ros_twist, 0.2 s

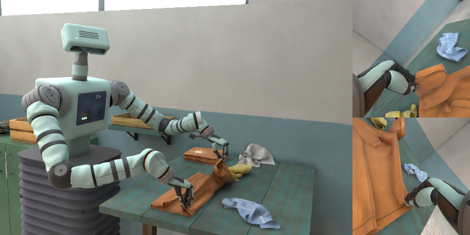R 579 -101 834, 11 7 -99, 86 50 13, 0, tips 11 36 105, 18 39 105, 3 42 107. L 627 195 926, 21 0 -98, -98 0 -21, 0, tips 13 -33 104, 18 -43 106, 4 -30 101. Base. Camera 985 -1119 1324, -40 90 -16, 91 41 3

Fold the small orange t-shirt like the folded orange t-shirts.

right_twist: {linear: {x: 0.000, y: 0.000, z: 0.000}, angular: {x: 0.00, y: 0.00, z: 0.00}}
right_gripper: {position: 0.000}
right_thumb: {thumb_x: 0.000, thumb_y: 0.000, thumb_z: 0.000}
right_index: {index_x: 0.000, index_y: 0.000, index_z: 0.000}
right_middle: {middle_x: 0.000, middle_y: 0.000, middle_z: 0.000}
left_twist: {linear: {x: -0.001, y: 0.000, z: 0.002}, angular: {x: 0.00, y: 0.00, z: 0.00}}
left_gripper: {position: 0.000}
left_thumb: {thumb_x: 0.000, thumb_y: 0.000, thumb_z: 0.000}
left_index: {index_x: 0.000, index_y: 0.000, index_z: 0.000}
left_middle: {middle_x: 0.000, middle_y: 0.000, middle_z: 0.000}
cmd_vel: {linear: {x: 0.000, y: 0.000}, angular: {z: 0.00}}
